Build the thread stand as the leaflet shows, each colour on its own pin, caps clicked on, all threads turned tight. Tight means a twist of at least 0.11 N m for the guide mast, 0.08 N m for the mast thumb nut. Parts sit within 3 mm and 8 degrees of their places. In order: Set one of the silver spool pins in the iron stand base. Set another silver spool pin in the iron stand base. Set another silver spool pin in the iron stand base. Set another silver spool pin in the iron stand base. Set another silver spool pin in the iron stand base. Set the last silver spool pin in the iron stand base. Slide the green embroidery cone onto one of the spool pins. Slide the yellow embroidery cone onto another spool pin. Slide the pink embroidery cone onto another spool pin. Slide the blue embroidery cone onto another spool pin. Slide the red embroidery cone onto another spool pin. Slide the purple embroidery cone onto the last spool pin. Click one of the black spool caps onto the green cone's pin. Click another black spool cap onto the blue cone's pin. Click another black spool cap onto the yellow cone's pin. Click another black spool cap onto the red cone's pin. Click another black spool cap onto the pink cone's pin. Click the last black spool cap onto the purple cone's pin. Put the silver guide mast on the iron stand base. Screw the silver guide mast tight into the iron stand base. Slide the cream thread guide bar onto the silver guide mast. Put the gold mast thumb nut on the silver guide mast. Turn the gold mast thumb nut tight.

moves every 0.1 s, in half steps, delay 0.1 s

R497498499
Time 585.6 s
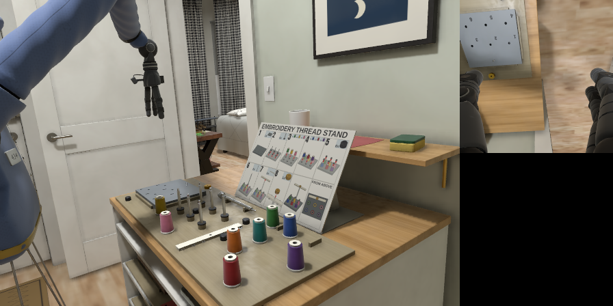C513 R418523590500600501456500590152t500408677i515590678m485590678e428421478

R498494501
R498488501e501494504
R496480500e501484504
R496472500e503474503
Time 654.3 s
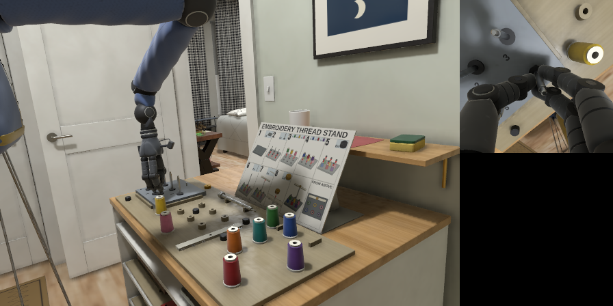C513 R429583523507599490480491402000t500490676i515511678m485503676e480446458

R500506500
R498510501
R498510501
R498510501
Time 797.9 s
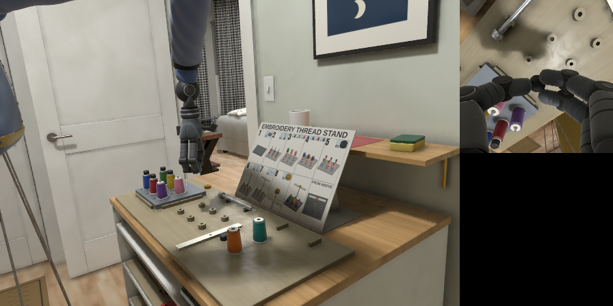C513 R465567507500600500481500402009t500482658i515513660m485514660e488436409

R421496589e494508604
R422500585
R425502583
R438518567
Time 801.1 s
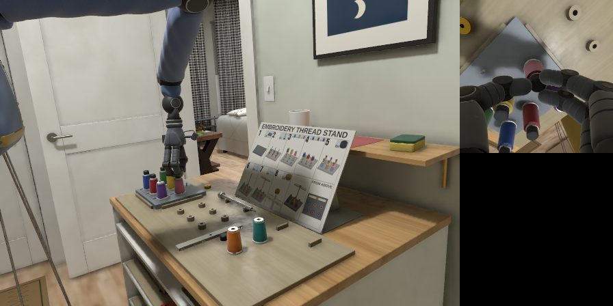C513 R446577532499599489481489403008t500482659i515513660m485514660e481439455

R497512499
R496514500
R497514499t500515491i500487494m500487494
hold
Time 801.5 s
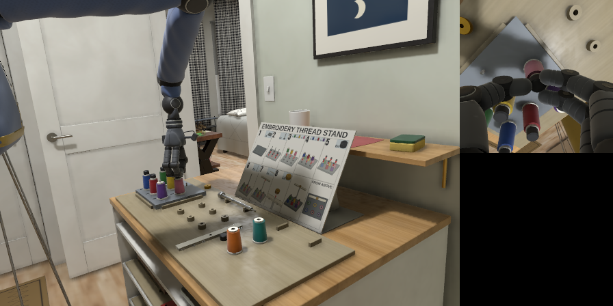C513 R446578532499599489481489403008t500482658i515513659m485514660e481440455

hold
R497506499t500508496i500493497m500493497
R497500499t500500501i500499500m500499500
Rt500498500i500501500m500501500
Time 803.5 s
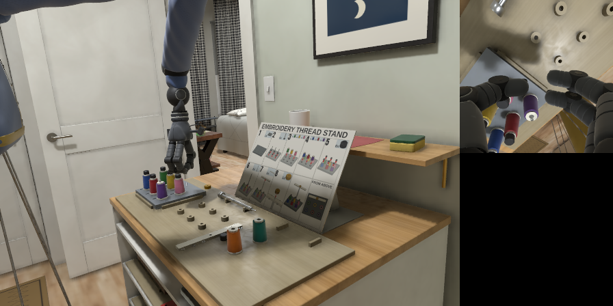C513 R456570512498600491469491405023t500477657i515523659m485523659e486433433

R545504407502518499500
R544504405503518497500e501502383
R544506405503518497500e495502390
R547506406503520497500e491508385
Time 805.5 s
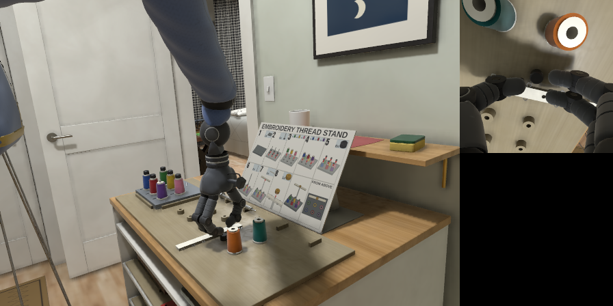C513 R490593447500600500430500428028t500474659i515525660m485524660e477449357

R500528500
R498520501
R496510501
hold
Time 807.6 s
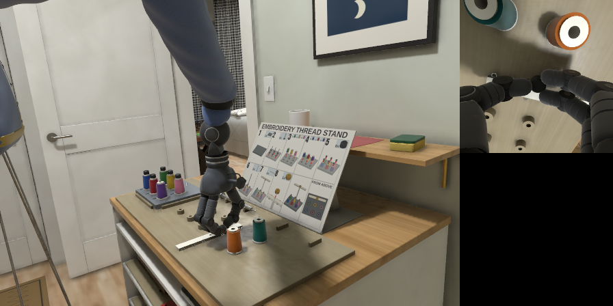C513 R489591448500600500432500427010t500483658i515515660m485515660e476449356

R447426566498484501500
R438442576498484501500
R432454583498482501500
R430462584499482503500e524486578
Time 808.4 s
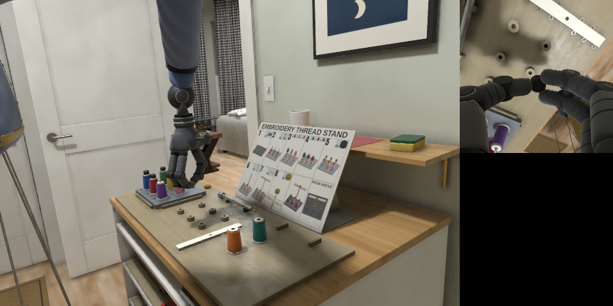C513 R465569478501600500451500413009t500483658i515515660m485514660e485437384

R427486587501480502500e510498608
R425490588500482500500e508496613
R426490590500482500500e504502613
R426492590501482502500e497506613
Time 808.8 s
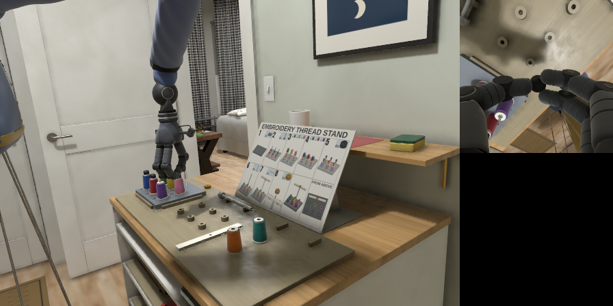C513 R449567497500600500464500407009t500483658i515515660m485514660e488436408

R428496589501482502500
R427502587500484500500
R432508578500488500500
R451522556502492499500
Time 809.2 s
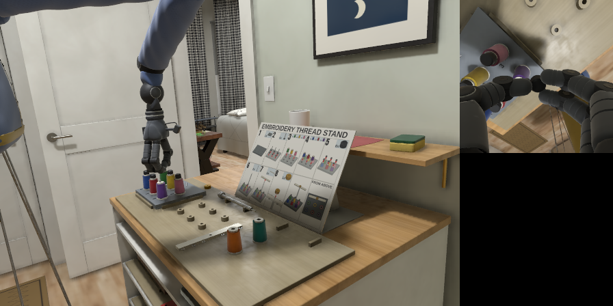C513 R434567515500600499476499403009t500483658i515515660m485514660e486438433

R471532531502494499500i500494496m500494496
R489524511
hold
R498498501
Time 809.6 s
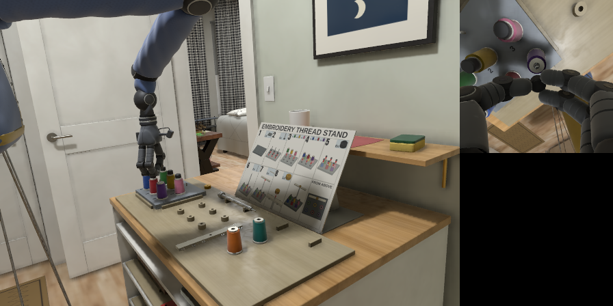C513 R427572523500600499481499402009t500483658i515514660m485514660e485443444

hold
hold
hold
R500498500
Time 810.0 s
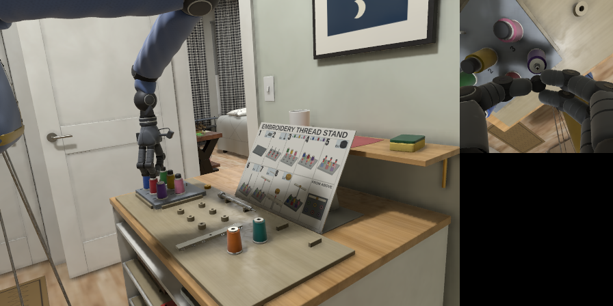C513 R427572523500600500481500402009t500483658i515514660m485514660e485443444

R504500500498500501500
R508502499496500501500
R509502501494500500500
R509502501494500500500e497494510
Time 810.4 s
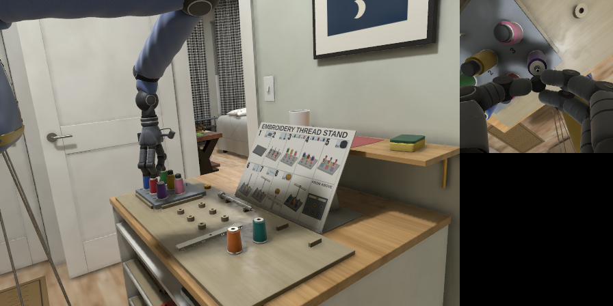C513 R429573523500600499481499402009t500483658i515514660m485514660e485443444

R509502501494500500500
R506502500t500504499i500494497
R506502500496500501500
R503506501
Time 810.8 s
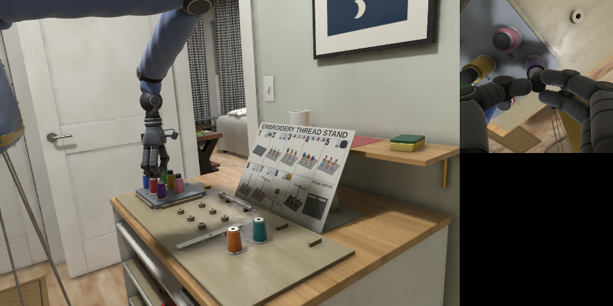C513 R431573523499600495481495402009t500483658i515514660m485514660e484442445

R501510502
R496510501
R496510501
R496510501
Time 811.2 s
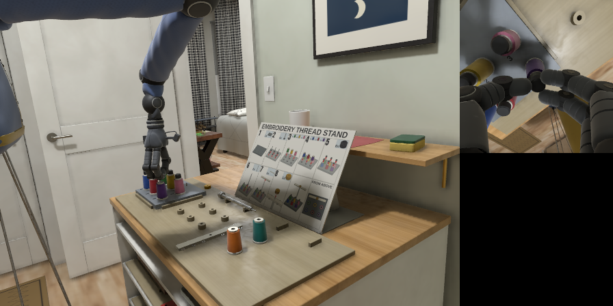C513 R432576523498600494481493402010t500482659i515514660m485514660e484444446

R498508501
R497504499
hold
hold
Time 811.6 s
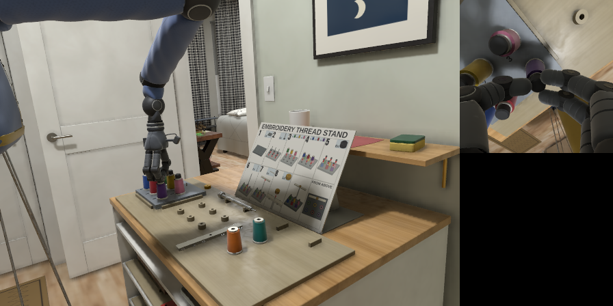C513 R432578523498600494481494402009t500482659i515514660m485514660e484445446

R498500501
R498502501t500509496i500491495m500491494
R498504501t500513493i500488493m500488492
R498506501
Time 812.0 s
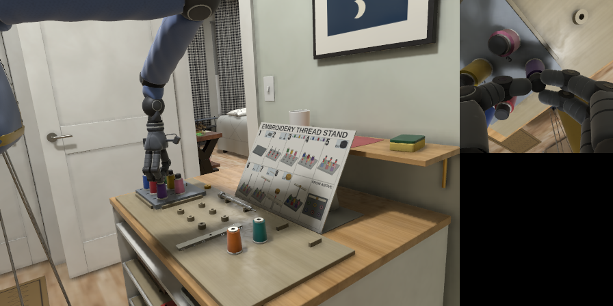C513 R432578523498600494481494402009t500482659i515514660m485514660e484445446

R498510501t500513494m500487493
R498512501i500487493
R498514501m500487493
hold
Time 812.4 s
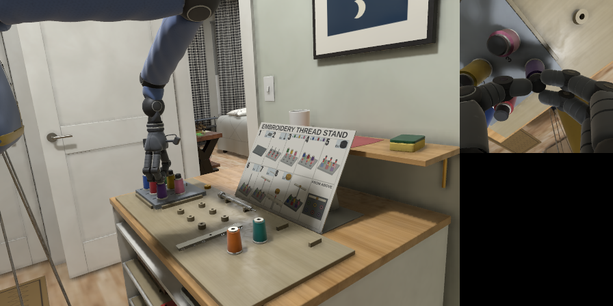C513 R432578523498600494481494402009t500483658i515515659m485514659e484446446

Rt500514492i500487494m500488494
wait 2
R498506501t500507497i500493498m500493498
R498500501t500500501i500499500m500499500
R498500501t500498500i500501500m500501500
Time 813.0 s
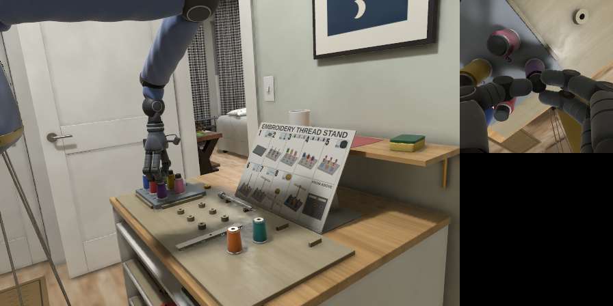C513 R432578523498600494481493402009t500483657i515515660m485514659e484446446

Rt500497500i500503500m500503500
Rt500496500i500504500m500504500
Rt500491502i500509500m500509500
Rt500489501i500512500m500513500
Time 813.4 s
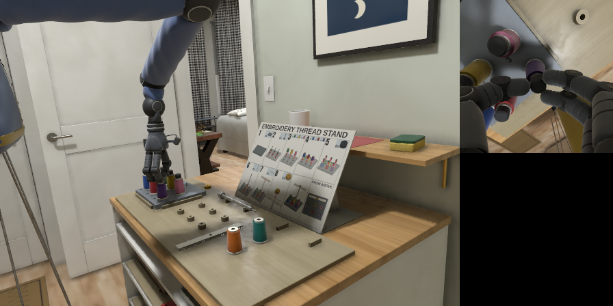C513 R432578523498600494481494402016t500479658i515518660m485518660e484446446

Rt500493501i500509500m500510500
Rm500505500
Ri500501500m500501501
R498494501
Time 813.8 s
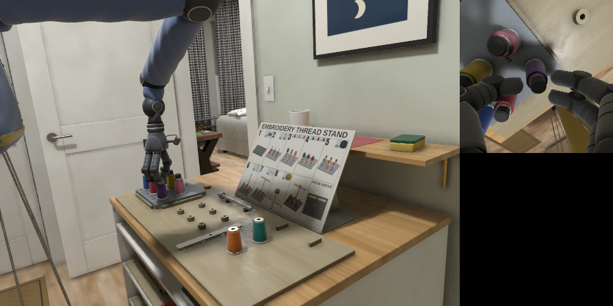C513 R432578523498600494481494402035t500471659i515528660m485528660e484446446

R498472501
R496450501
R496438501
R496442501e498460494
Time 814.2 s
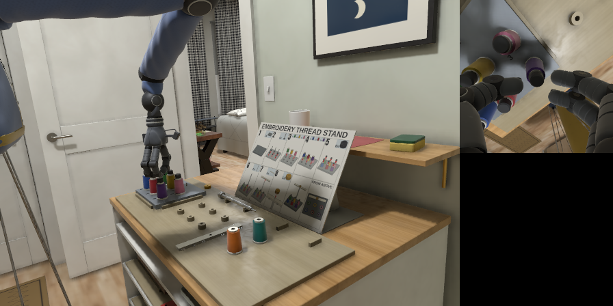C513 R432572523499600494481494402034t500471659i515528660m485528660e484443445

R498464501
hold
hold
hold
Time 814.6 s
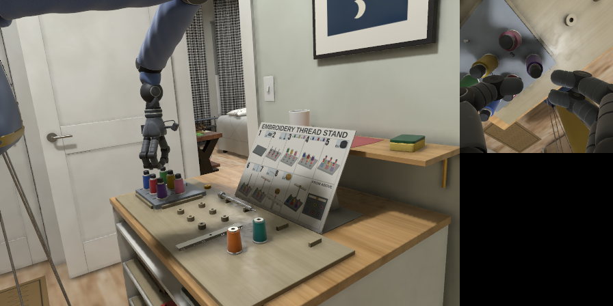C513 R432566523498600494481494402034t500471659i515528660m485528660e484437444

R496498501
hold
hold
R496498501
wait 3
Rt500498502i500502502m500502502
Rt500488511i500515513m500515512
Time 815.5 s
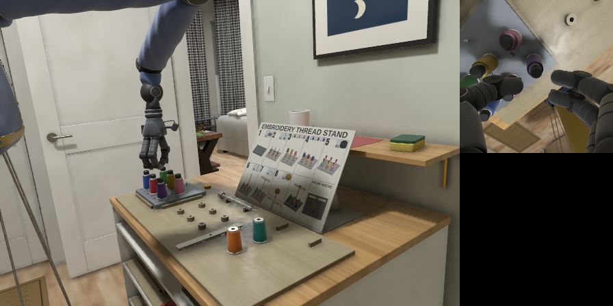C513 R432566523498600494481494402034t500471659i515528660m485528660e484437445

Rt500462520i500538520m500538519
Rt500448516i500549516m500549516
Rt500452507i500542507m500543507
Ri500524500
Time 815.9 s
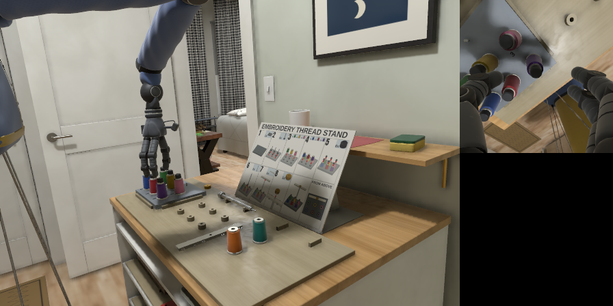C513 R432566523498600494481494402118t500429679i515569680m485569680e484437445

Rt500487497i500514498m500514498
Rt500495498i500508498m500508498
Rm500505499
R500498500t500508500i500492500m500492500
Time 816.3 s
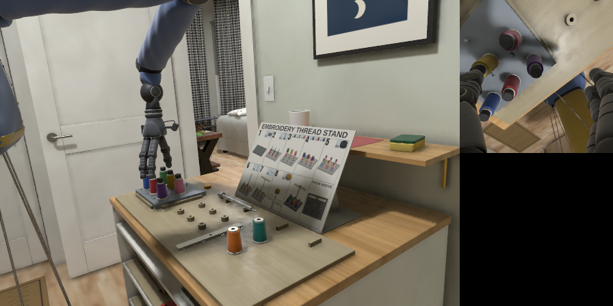C513 R432566523498600494481494402152t500409677i515589678m485589678e484437445

R506498498499502498500t500513500i500488500m500488500
R511498496t500512500i500489500
R516498496500504500500t500509499i500490499m500490499
R519498495500506500500t500507500i500490500m500490500
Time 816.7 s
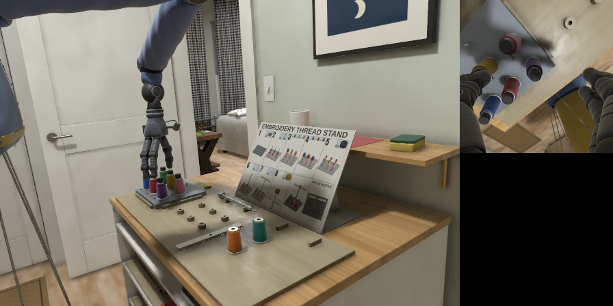C513 R434566522499600494480493402134t500421677i515578679m485578678e484437444

R525498492500508500500t500506500i500489500m500489500
R529498493500508500500t500506500i500489500m500489500
R533498491502508499500t500506500i500489500m500489500
R535500491501510497500t500507500i500489500m500489500
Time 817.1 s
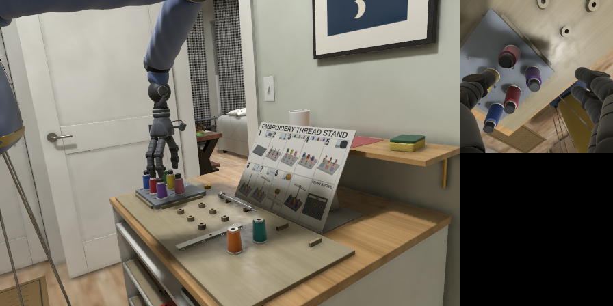C513 R439566521498600494475494404113t500429677i515565678m485565678e485437439

R536500488501512497500t500508500i500489500m500489500
R535500491500512500500t500508500i500489500m500489500
R537498490500512500500t500509500i500489500m500488500
R539500489501512497500t500509500i500488500m500488500
